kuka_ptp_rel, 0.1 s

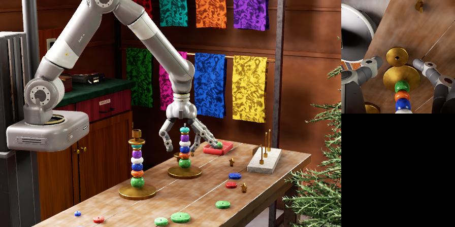R joints -13 27 15 114 -23 47 12, 502 206 72, 0 0 -100, 98 17 0, 62, tips 0 -44 176, 30 124 157, 0 42 178, -30 125 156. Torso joints 733. Camera 934 -1740 669, -23 95 -23, 97 24 0

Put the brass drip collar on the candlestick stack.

PTP_REL {A1 -0.24, A2 0.73, A3 -0.23, A4 0.25, A5 0.00, A6 -1.11, A7 0.63}
GRIP(63.1)
